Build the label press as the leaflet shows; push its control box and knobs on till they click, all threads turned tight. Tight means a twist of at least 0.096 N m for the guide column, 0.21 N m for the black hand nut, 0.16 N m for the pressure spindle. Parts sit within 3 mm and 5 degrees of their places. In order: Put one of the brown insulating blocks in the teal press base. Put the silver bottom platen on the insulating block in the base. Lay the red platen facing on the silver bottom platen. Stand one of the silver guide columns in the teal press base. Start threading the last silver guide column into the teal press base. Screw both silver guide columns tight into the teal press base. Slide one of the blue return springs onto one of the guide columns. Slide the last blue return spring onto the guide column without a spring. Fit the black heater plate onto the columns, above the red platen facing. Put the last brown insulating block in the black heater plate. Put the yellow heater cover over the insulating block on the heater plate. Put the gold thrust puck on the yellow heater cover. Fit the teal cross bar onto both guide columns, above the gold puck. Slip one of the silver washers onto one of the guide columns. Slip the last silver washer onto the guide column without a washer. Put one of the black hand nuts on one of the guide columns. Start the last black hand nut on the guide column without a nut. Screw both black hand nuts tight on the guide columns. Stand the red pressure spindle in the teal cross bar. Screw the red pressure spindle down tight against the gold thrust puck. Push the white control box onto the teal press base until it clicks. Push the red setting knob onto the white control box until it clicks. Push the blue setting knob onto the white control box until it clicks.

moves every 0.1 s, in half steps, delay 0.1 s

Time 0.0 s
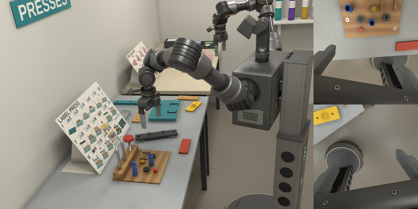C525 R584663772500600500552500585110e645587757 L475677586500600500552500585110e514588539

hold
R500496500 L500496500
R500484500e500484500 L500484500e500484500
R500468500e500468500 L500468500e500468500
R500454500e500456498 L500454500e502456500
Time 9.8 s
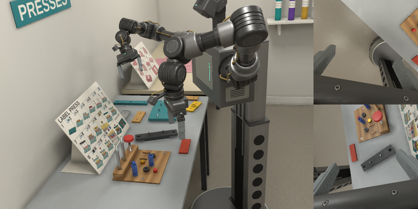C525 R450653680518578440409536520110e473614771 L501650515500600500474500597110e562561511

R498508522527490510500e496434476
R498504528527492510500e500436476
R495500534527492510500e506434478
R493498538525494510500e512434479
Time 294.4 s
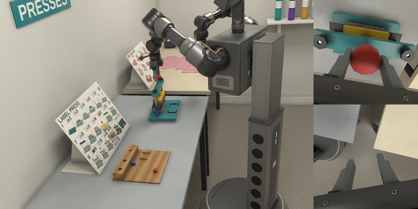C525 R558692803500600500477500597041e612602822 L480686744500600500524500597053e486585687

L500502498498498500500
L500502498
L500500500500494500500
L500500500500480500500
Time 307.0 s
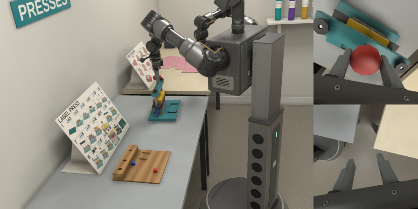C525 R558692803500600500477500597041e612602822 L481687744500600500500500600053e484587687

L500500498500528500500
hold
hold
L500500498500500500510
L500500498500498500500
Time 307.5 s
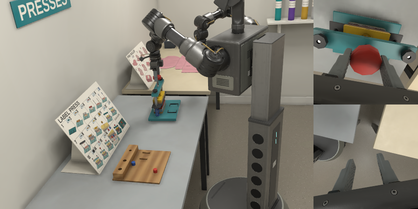C525 R558692803500600500477500597041e612602822 L481687744500600500521500598053e486585687

hold
L500500500500494500500
L500500500500480500500
L500498500500460500500
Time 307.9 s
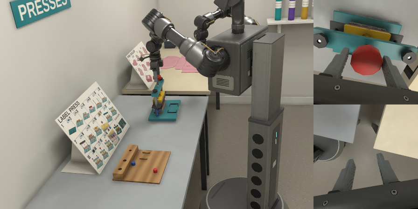C525 R558692803500600500477500597041e612602822 L481687743500600499519501598063e486586687

L500498500500428500500
L500500500500396500500
L500502500500382500500
L498500500500380500500
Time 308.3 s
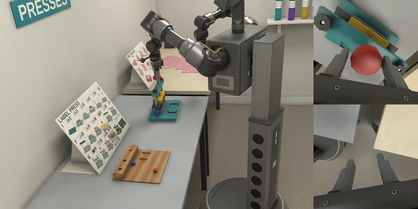C525 R558692803500600500477500597041e612602822 L481687744500600499470501595063e483589686

L500500500500380500500
L500500500500378500500
L500500500500378500500
L500500500500376500500
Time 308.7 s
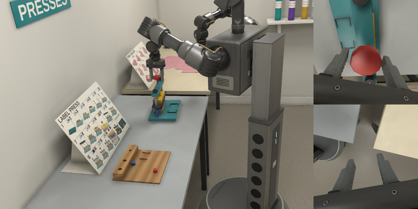C525 R558692803500600500477500597041e612602822 L481687744501600500408501539063e479595685

L500500500500376500500
L500500500498380500500e496508500
L500500500498378500500e502496500
L500498500500380500500e502494500
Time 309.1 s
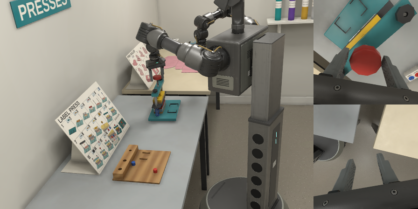C525 R558692803500600500477500597041e612602822 L480687744501600500412501453063e476599685

L502500500500380500500e500500500
L500500500500378500500e498504500
L500500498500378500500e500500500
L500500498500376500500e500498500
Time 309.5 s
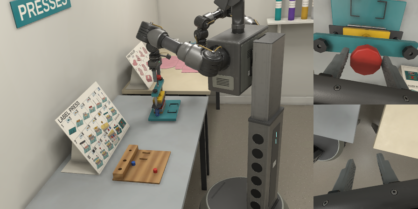C525 R558692803500600500477500597041e612602822 L481687744500600501479501402063e476599685

L500500500500378500500e502498502
L500500500500380500500e502498502
L500500500500378500500e502502502
L500500500500378500500e502498500
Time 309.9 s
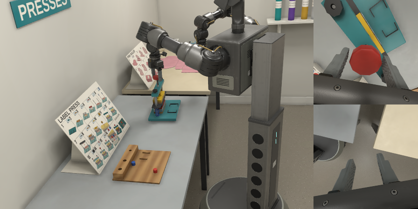C525 R558692803500600500477500597041e612602822 L480687744500600501563501422063e476599685

L500500498500376500500e502502504
L500498498500386500500e502496502
L502500500500426500500
hold
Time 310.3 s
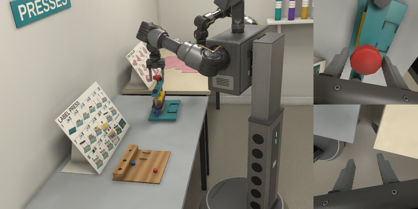C525 R558692803500600500477500597041e612602822 L480687744499600500600501497063e476599685

L500500500
hold
hold
hold
L500500500500500500485
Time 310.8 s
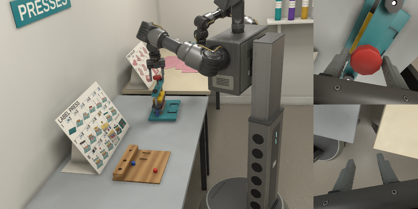C525 R558692803500600500477500597041e612602822 L480687744499600500600501510063e476599685

hold
L500500500500502500500
L500500498500506500500
L500500498500520500500
L500500500500540498500
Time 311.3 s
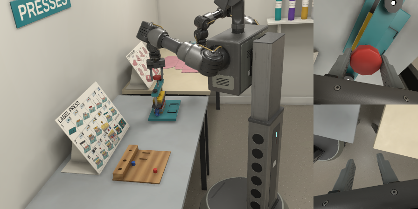C525 R558692803500600500477500597041e612602822 L480687744499600500600501508053e476599685

L500500500500574500494e510480501
L500500498500602500500
L500500500500618500500
L500500500500622500500e518472504
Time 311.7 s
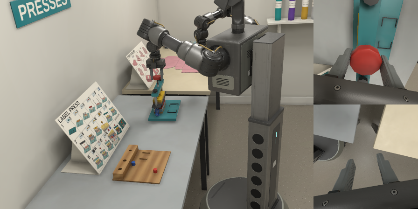C525 R558692803500600500477500597041e612602822 L480687744499600501591501460053e478595685

L500500498500622500500
L500500498500620500500
L500500498498622500500e512486505
L500500498500622502500e506496504
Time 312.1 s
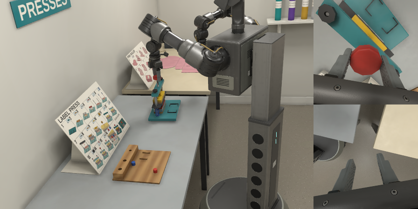C525 R558692803500600500477500597041e612602822 L480687744500600501528501404053e481590685

L500500498500622502500e504498502
L500500498500622500500e502500502
L500500498500622500500e502500502
L500500498500620500500e504498504
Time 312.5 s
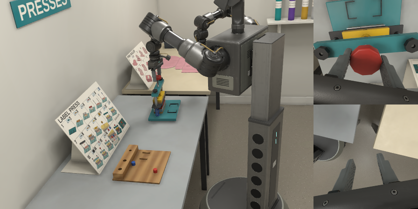C525 R558692803500600500477500597041e612602822 L480687744501600501443501418053e482589686

L500500498500620500500e502500502
L500500498500622500500e500502502
L500500498500624500500e502500502
L500500498500622500500e502500502
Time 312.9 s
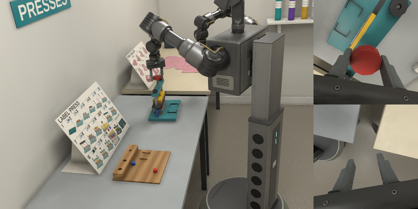C525 R558692803500600500477500597041e612602822 L481687744501600500400501491053e482589686

L500500498500622500500e500502500
L500500498500622500500e500502500
L500500498500624500500e500500500
L500500498500624500500e498500498
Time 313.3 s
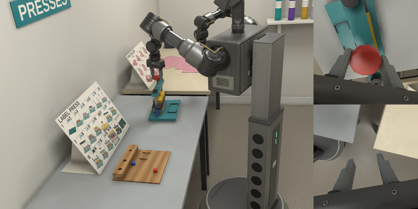C525 R558692803500600500477500597041e612602822 L481687744501600499430501571053e483589687

L500500498500620500500
L500500498500614500500
L500500498500574500500
hold
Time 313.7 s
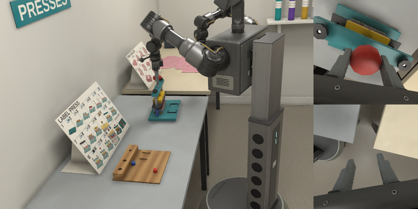C525 R558692803500600500477500597041e612602822 L481687744500600499509501600053e484588687

hold
hold
L500500498500500500510
hold
L500500498500498500500
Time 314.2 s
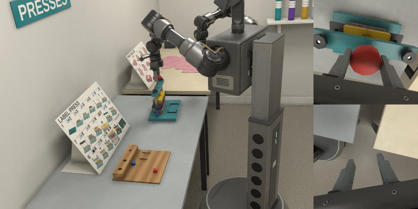C525 R558692803500600500477500597041e612602822 L481687744500600499522501598053e485587688

L500500498500494500500
L500498500502480500500
L500500502502460500500
L500500500500426500500
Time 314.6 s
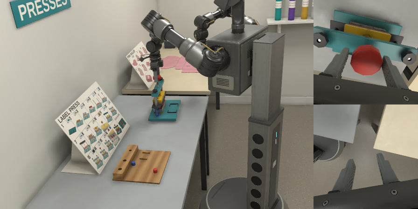C525 R558692803500600500477500597041e612602822 L481687744500600499516501599063e484587687

L500500500500396500500
L500498500500382500500
L500500500500378500500
L500500500500378500500
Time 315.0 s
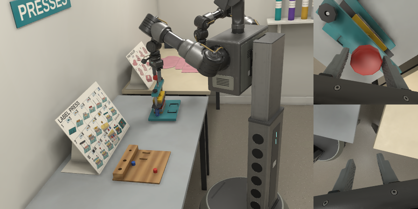C525 R558692803500600500477500597041e612602822 L481687744500600500451500587063e481591686

L500500500500380500500
L500500500500380500500
L500500500500376500500
L500500498500380500500e494510497
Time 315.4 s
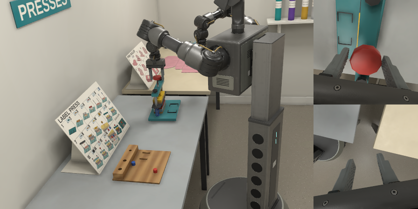C525 R558692803500600500477500597041e612602822 L481687744501600500401501517063e477598685

L500500498500380500500e498500498
L500500500500380500500e500498500
L502500500500378500500e500500500
L500500500500378500500e500502500
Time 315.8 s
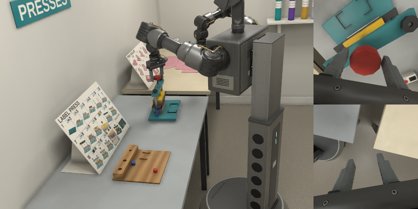C525 R558691803500600500477500597041e612602822 L480687744501600500417501444063e476599685

L500500500500376500500e502496500
L500500500500378500500
L500498500500378500500e502498502
L500500500500378500500e502496500
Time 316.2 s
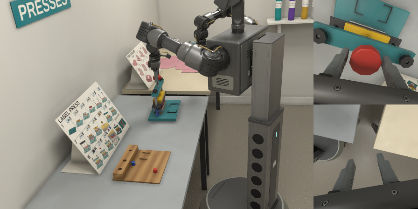C525 R558692803500600500477500597041e612602822 L480687744500600501491501400063e476599685

L500498500500378500500e502496500
L500500498500378500500e500500500
L500500498500378500500e500502500
L500500500500380500500e502500502
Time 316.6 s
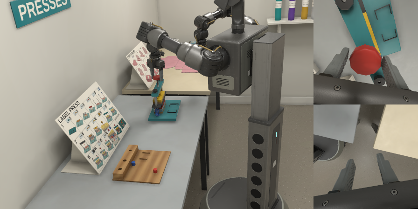C525 R558692803500600500477500597041e612602822 L481687744499600501571501430063e476599685

L500500500500386498500e500504502
L500500500500426500500
L500502498500472500500
hold
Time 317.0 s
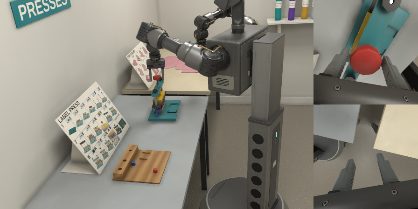C525 R558692803500600500477500597041e612602822 L480687744499600500600501508063e476600685

hold
L500498500500502500485
hold
L500500500500502500500
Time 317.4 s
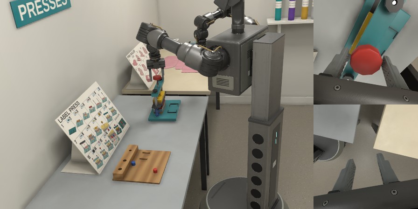C525 R558692803500600500477500597041e612602822 L480687744499600500600501509059e476600685

L500500500500504500500
L500500500500520500500
L500500500500540500494
L500500500500574500500
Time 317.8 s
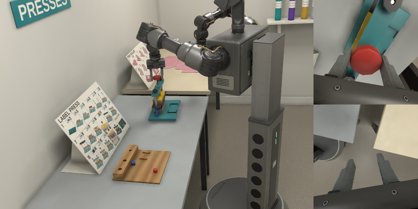C525 R558692803500600500477500597041e612602822 L480687744499600500600501503053e476600685

L500500500500604500500e512474501
L500500500500618500500
L500500500500622500500
L500500500500622500500
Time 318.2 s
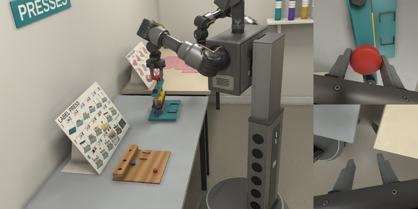C525 R558691803500600500477500597041e612602822 L480687744500600501580501441053e478595685

L502500500500624500500e522470506
L502500500500622500500
L502500498500620502500e512486505
L500500498500620502500e500500500
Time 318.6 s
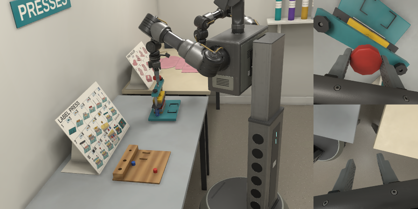C525 R558692803500600500477500597041e612602822 L480687744501600501505501400053e482590686

L500500498500620500500e498502500
L502500498500622500500e502500502
L502500498500622500500e502500502
L500500498500622500500e502500502
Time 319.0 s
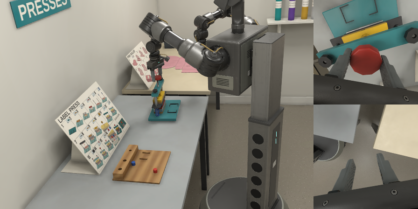C525 R558692803500600500477500597041e612602822 L480688744500600501426501432053e482589686

L500500498500620500500e502500502
L500500498500620500500e500502502
L500500498500622500500e500502502
L500500498500620500500e502500502
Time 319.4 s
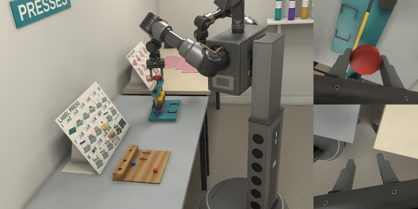C525 R558692803500600500477500597041e612602822 L481688744501600500401501514053e482589686

L500500498500620500500e500502500
L500500498500622500500e500500500
L498500498500624500500e502496500
L500500498500624500500
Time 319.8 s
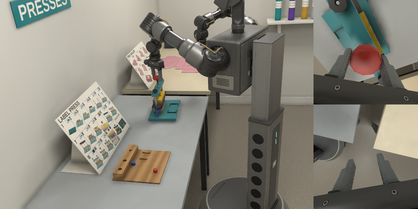C525 R558692803500600500477500597041e612602822 L481688744500600499447501585053e483590687

L500500498500612500500
L498500498500574500500
hold
hold
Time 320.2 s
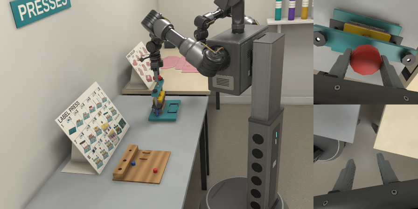C525 R558692803500600500477500597041e612602822 L481688744500600499516501599053e485587688

hold
L500500498500500502510
hold
L498500498500498500500
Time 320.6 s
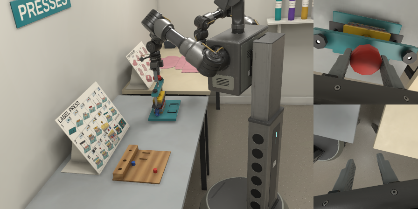C525 R558692803500600500477500597041e612602822 L481688744500600499521501598053e485586688

L498500500500490500500
L500500500500458500500
L502500500500424500500
L500500500500396500500
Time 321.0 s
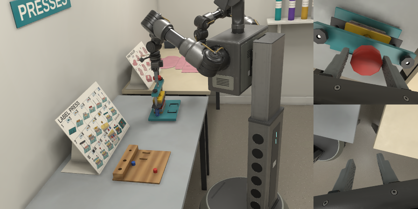C525 R558692803500600500477500597041e612602822 L481688744500600499501501600063e485587687

L500498500500382500500
L500500500500378500500
L500500500500386500500
L500500500500428500500
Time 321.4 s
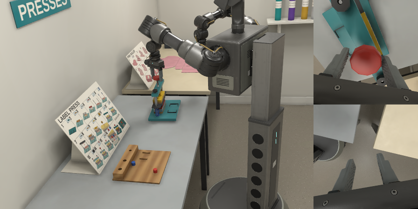C525 R558692803500600500477500597041e612602822 L481688744500600499434501575063e480593686

L500500500500470500500
hold
hold
L500498500500502500485
hold
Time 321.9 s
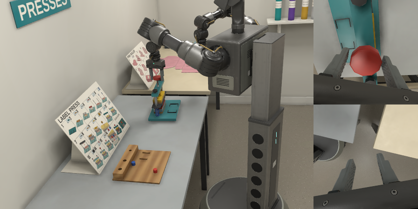C525 R558692803500600500477500597041e612602822 L480688744501600499413501550063e479595686

L500500500500502500500
L500500500500506500500
L500500500500520500500
L500500500500538500494
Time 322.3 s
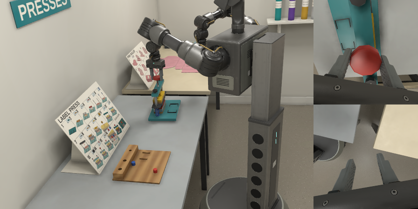C525 R558692803500600500477500597041e612602822 L480688744501600499414501551053e479595686

L502500500500564500500
L502500500500582500500
L500500500500574500500
L500500498500556500500
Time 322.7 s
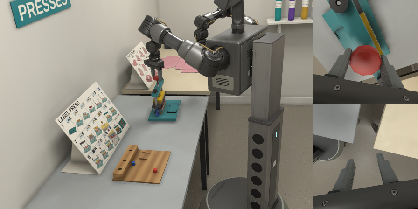C525 R558692803500600500477500597041e612602822 L480688744500600499443501582053e481592686

L500500498500536500500
L500500498500526500500
hold
hold
